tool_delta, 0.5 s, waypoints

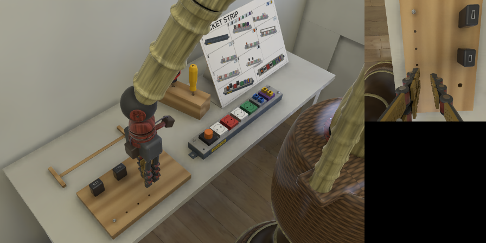R -94 793 557, 0 100 1, -69 -1 73, 21. Base. Camera 879, 0 72 69, 100 0 0

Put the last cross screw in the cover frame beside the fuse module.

R642479513500501500500 B500500500
